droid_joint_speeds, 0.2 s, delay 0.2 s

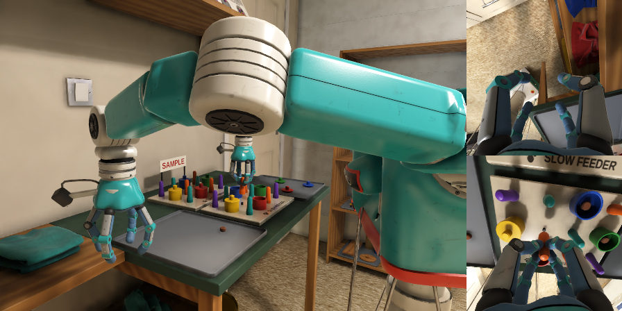R joints 78 72 -72 106 -85 85 17, 458 -313 99, 0 0 -100, -83 -55 0, 8, tips 0 -11 121, 11 0 123, 0 11 122, -11 0 123. L joints 100 48 -100 71 -69 76 45, 576 244 111, 0 0 -100, 99 13 0, 60, tips 0 37 123, 37 0 123, 0 -37 123, -37 0 123. Torso joints 377. Base. Camera 274 709 363, 21 -96 -16, -98 -21 1

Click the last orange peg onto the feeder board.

[-0.03, -0.05, -0.04, -0.03, -0.05, 0.00, 0.01, 1.00, 0.000, 0.000, 0.000, 0.000, 0.000, 0.000, 0.000, 0.000, 0.000, 0.000, 0.000, 0.000, 0.00, 0.00, 0.00, -0.01, 0.00, 0.00, 0.00, 0.52, 0.000, 0.000, 0.000, 0.000, 0.000, 0.000, 0.000, 0.000, 0.000, 0.000, 0.000, 0.000, 0.000, 0.000, 0.000, 0.00]
